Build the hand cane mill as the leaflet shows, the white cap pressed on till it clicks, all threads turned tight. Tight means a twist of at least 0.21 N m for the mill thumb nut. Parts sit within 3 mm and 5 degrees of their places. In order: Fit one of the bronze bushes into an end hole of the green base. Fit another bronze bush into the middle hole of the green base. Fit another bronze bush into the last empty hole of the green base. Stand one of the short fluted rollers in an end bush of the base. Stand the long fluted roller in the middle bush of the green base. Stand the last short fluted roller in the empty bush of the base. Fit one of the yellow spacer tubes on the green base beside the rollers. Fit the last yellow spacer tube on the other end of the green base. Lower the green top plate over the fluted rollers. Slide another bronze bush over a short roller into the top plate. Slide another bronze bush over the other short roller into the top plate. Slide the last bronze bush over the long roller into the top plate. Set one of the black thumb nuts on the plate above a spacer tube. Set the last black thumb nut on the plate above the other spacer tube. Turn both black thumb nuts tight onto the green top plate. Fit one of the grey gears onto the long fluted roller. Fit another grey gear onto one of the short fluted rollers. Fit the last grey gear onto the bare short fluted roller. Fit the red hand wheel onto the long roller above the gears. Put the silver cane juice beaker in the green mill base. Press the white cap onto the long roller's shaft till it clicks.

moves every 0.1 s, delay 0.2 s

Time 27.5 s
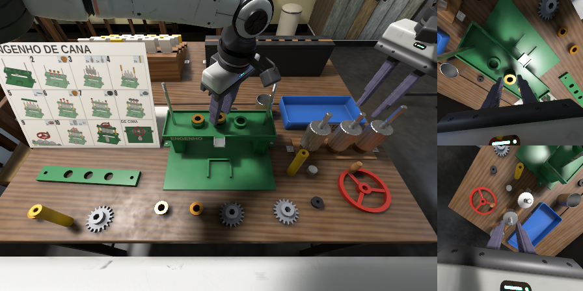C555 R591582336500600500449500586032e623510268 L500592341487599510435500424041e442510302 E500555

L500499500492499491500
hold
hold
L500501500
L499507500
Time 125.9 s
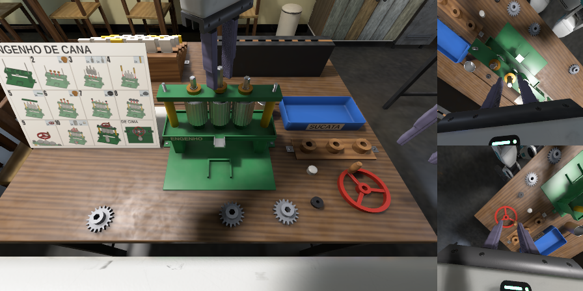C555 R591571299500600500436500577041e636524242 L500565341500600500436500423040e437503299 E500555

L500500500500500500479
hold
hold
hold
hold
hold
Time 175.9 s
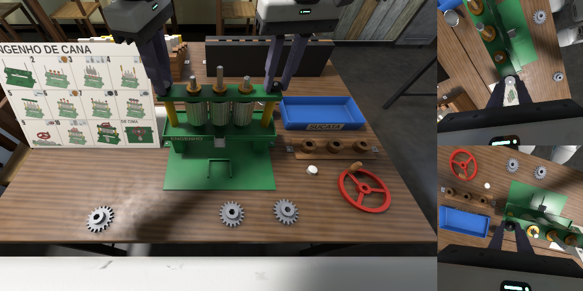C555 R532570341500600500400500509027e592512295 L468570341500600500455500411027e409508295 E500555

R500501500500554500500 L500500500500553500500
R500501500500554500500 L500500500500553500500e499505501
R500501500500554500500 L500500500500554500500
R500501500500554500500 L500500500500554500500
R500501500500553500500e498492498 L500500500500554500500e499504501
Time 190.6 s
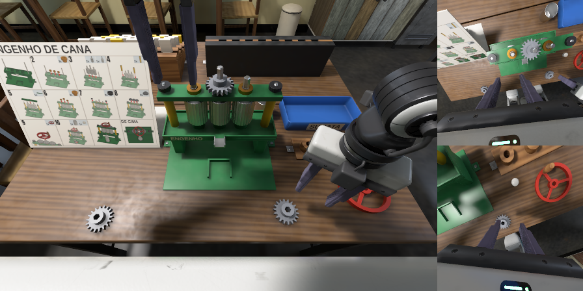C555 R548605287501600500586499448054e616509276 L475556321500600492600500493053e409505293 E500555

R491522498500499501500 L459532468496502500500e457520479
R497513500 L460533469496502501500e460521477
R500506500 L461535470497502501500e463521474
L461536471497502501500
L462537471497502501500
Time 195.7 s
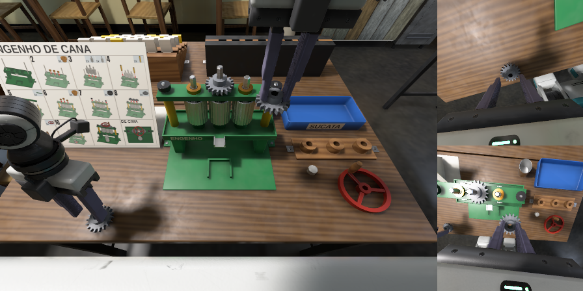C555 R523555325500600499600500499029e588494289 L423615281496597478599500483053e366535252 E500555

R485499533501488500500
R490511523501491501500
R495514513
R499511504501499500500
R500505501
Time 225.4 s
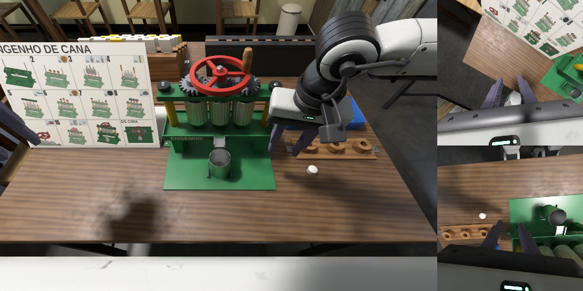C555 R545598315502600509404499527046e616524280 L408571299501600500577500564041e363526243 E500555

R541527501496512501500
R530527501497510500500
R518525501498507500500
R508519501499504500500
R502511501
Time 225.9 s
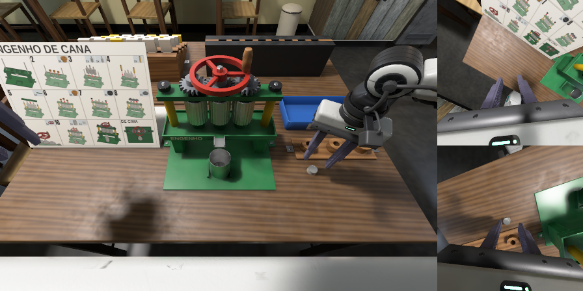C555 R568612316500600500412500548046e625530269 L408571299500600500577500564041e363526243 E500555

R500505500
hold
hold
hold
R500509500
R500518501
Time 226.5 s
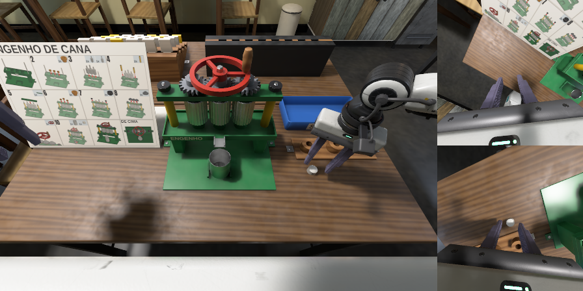C555 R569617316500600500413500550046e625531269 L408571299500600500577500564041e363526243 E500555

R500519501
R500514500
R500507499
R500502500
hold
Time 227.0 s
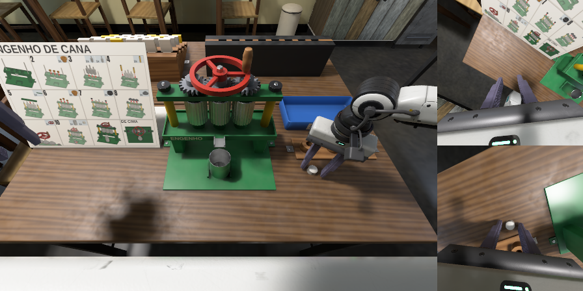C555 R569625316500600500413500550046e625534271 L408571299500600500577500564041e363526243 E500555

R500500500500500500460
R500500500500500500460
R500500500500500500460
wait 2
R500500500500500500471
hold
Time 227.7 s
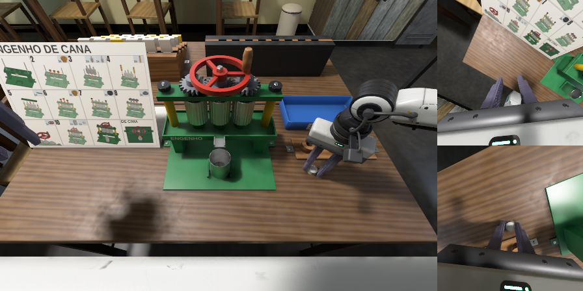C555 R569625316500600500413500550025e624534271 L408571299500600500577500564041e363526243 E500555

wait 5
R499491500
R496481501
R489468502e497486504
R481456504e494482509
R473451505e487480516
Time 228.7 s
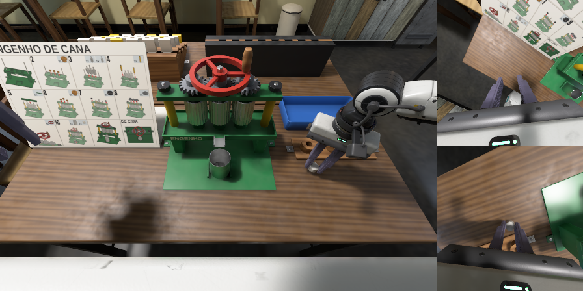C555 R567617316500600500413500550025e624531271 L408571299500600500577500564041e363526243 E500555

R468451505e482479520
R466451505e480478520
R464451506e477477521
R463453506e473476521
R462454506
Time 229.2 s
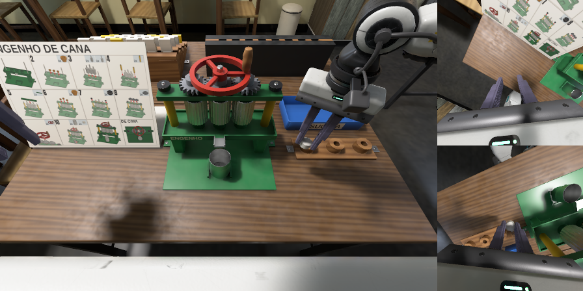C555 R549589319500600500413500550025e614519282 L408571299500600500577500564041e363526243 E500555

R462454508
R462455509
R461457511
R459458513
R458460516e454477510
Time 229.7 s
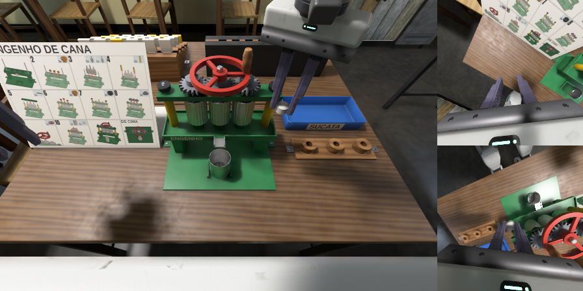C555 R528563324500600499413501550025e595506292 L408571299500600500577500564041e363526243 E500555

R457464519e450480508
R459474524e449488508
R463487527e452496506
R472503524
R482514519
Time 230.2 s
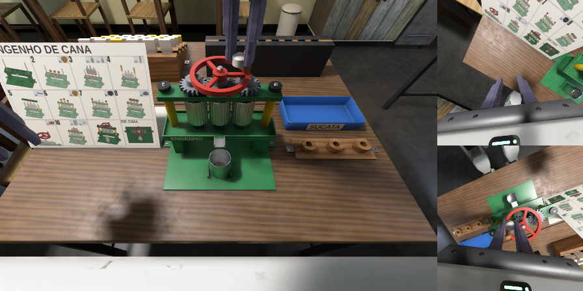C555 R505547335500600499413501550025e566498297 L408571299500600500577500564041e364526243 E500555

R492516511
R499512504
R501506501
hold
hold
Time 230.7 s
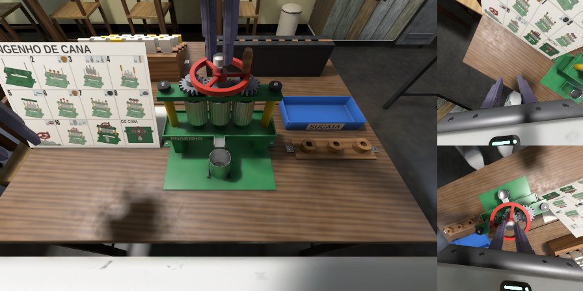C555 R500553340500600500413500550025e560501299 L408571299500600500577500564041e363526243 E500555

hold
R501502502
R501504503
R500506501
R500508500
R500509500
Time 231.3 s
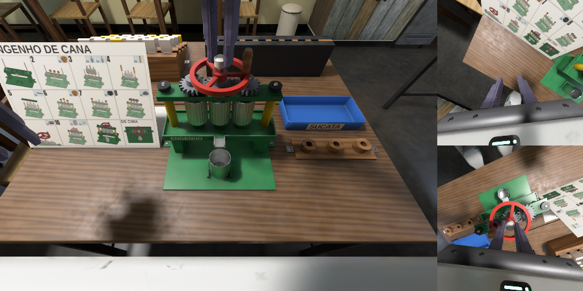C555 R500554341500600500413500550025e561502299 L408571299500600500577500564041e363526243 E500555

R500508500
R500504500
R500503500
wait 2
R500506500
R500509500
R500512500
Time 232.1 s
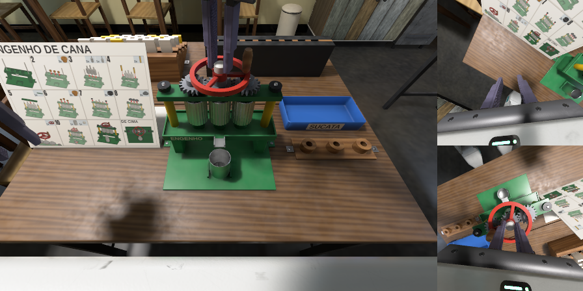C554 R500557341500600500413500550025e562503300 L408571299500600500577500564041e363526243 E500555

R500514500
R500515500499500500500
R500516500
R500516500
hold
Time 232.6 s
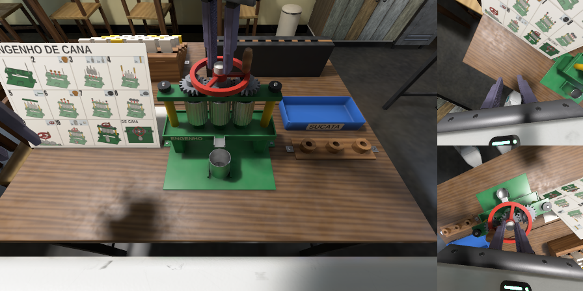C554 R500558341499600501413498550025e563504300 L408571299500600500577500564041e363526244 E500555

hold
hold
R500508500
R500503500
R500500500
R500498500
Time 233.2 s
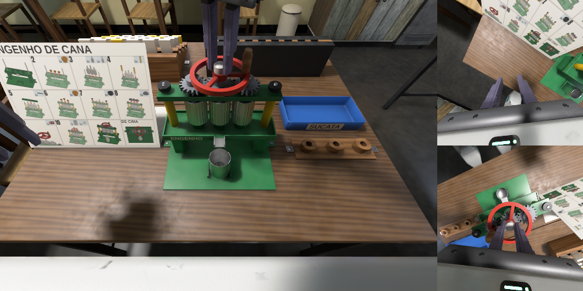C554 R500558341499600501413499550025e562504300 L408571299500600500577500564041e363526243 E500555

hold
hold
hold
R500499500
R500500500500500500511
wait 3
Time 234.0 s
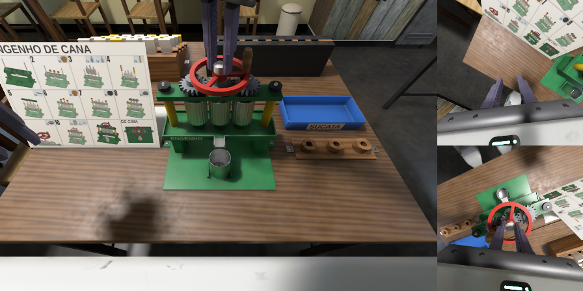C555 R500558341499600500413499550025e562504300 L408571299500600500577500564041e363526243 E500555

hold
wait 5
R500501500
hold
hold
hold
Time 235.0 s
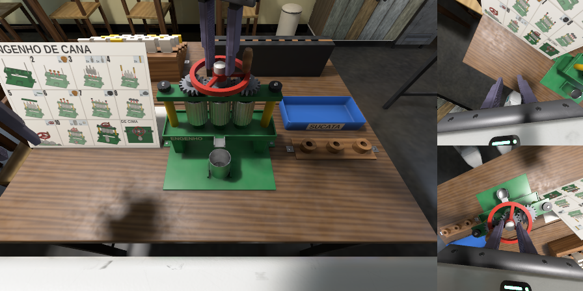C555 R500558341499600500413499550036e562504300 L408571299500600500577500564041e363526243 E500555

R500491500
R501481499500500500540
R506473494500500500540
R515471487500500499540
R531477478500500500540
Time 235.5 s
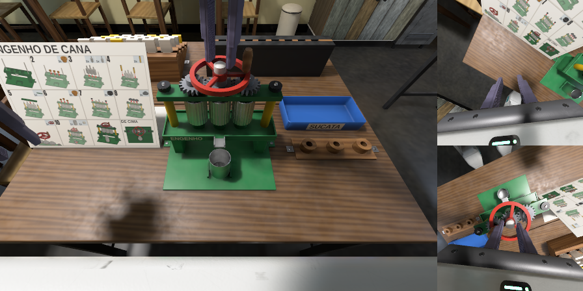C555 R501551340499600500413499550036e562500298 L408571299500600500577500564041e364526243 E500555

R545487471500500500520e553491487
R553497470499500500500e558497484
R555506471e559505481
R555512472
R555515473
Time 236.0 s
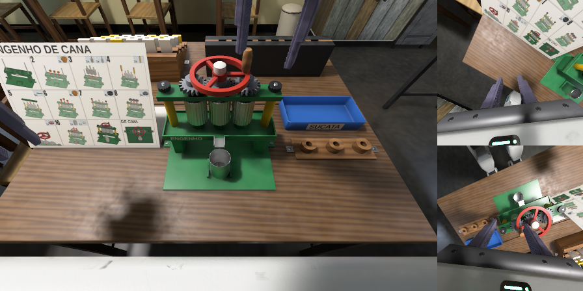C555 R525545325499600501413499550077e589497290 L408571299501600500577500564041e363526243 E500555

R556518475
R556521476
R555522477e545521463
R555523478
R554524478
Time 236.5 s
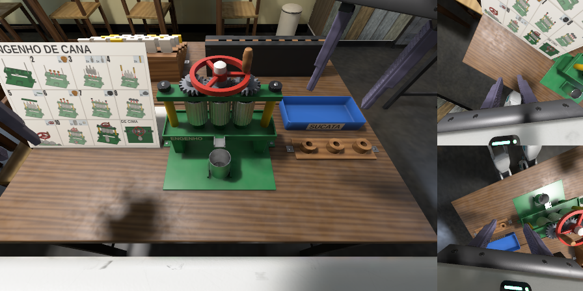C555 R556555312499600501413499550077e618508273 L408571299501600500577500564041e363526243 E500555

R554525479
R552525481
R547523483
R535518488
R521511493
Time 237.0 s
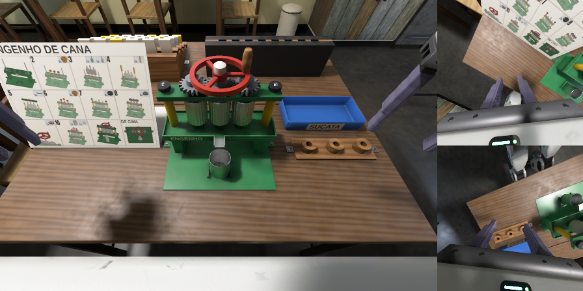C555 R585569301499600500413499550077e634524248 L408571299500600500577500564041e363526243 E500555

R510505497
hold
R500500500
hold
R498500501500500500467
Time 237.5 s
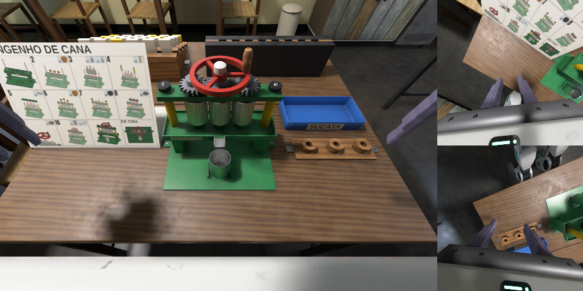C555 R591572299500600500413500550077e636527243 L408571299500600500577500564041e363526243 E500555

R493498505500501500500
R485496511500503500500
R473491520500506500500e490483530
R462485527500507500500
R455481532500508500500
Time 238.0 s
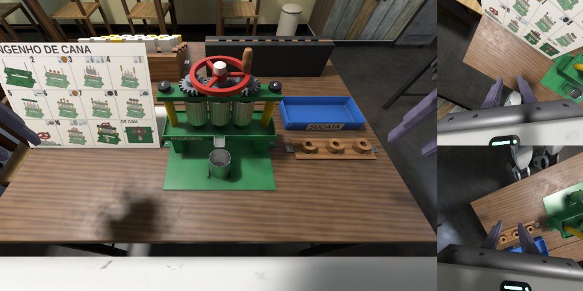C554 R584570304500600500416500554044e633522251 L408571299500600500577500564041e363526243 E500555

R453481533500508500500
R453481533501508500500
R453482534501508500500
R452484535501507501500e458480537
R451488535501507501500e455482533
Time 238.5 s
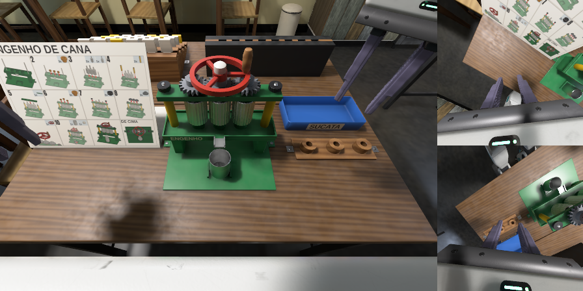C555 R558559322501600499425501566044e615510278 L408571299500600500577500564041e363526243 E500555

R454495533501508500500e456488529
R458503530501508500500
R469513523501506501500
R481520515501504501500
R492519507
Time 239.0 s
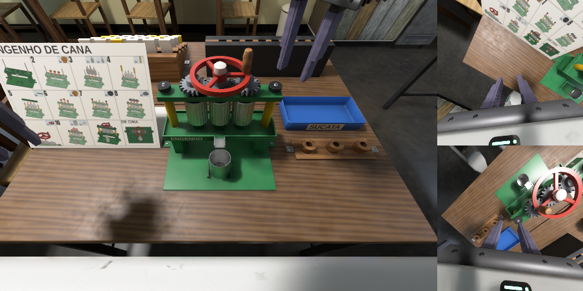C555 R534558338500600499435501576044e592505293 L408571299500600500577500564041e364526243 E500555

R498513502
R500506500
hold
hold
R501507501
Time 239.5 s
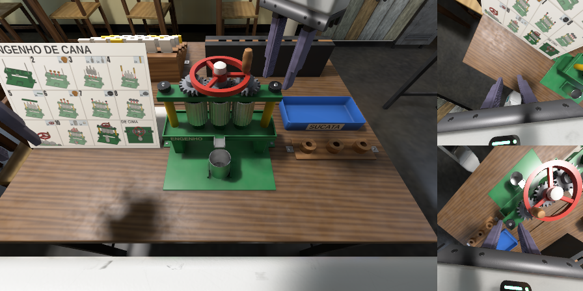C555 R532564340500600500436500577044e591508295 L408571299500600500577500564041e363526243 E500555

R501513502
R501513502
R500510501
R500505500
hold
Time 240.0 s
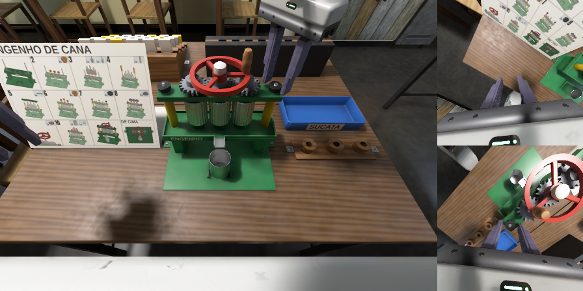C555 R532570341500600500436500577044e591510295 L408571299500600500577500564041e363526243 E500555

hold
R500500500500500500460
R500500500500500500460
R500500500500500500460
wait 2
R500500500500500500472
hold
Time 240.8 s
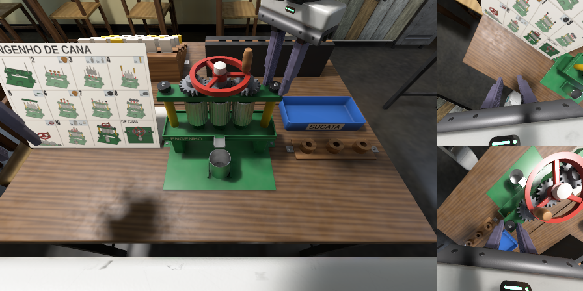C555 R532570341500600500436500577028e591510295 L408571299500600500577500564041e363526243 E500555

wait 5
R500500500500522500500
R500500500500544500500
R500500500500552500500e499491497
R500500500500553500500
R500500500500553500500
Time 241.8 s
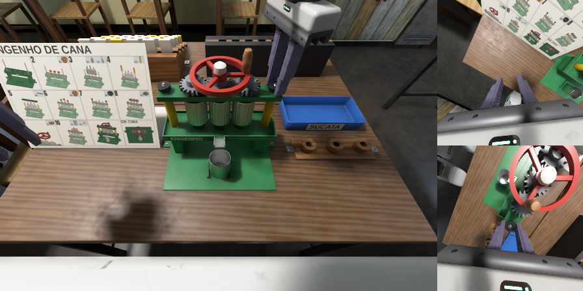C555 R532570341500600500483500599029e591508294 L408571299500600500577500564041e363526243 E500555

R500500501500548500500
R500500501500531500500
R500500501
hold
hold
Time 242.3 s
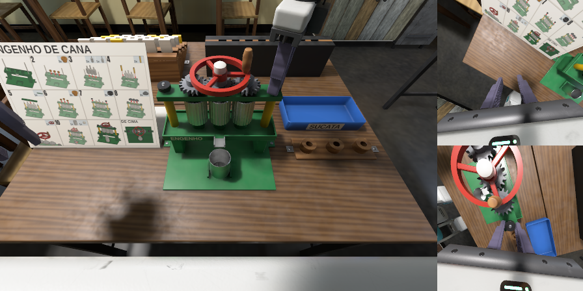C554 R532570341500600500547500588028e591506294 L408571299500600500577500564041e363526243 E500555

R500500501500522500500
R500500501500540500500
R501500501500529499500
R501500501500511499500
R501500501501503500500
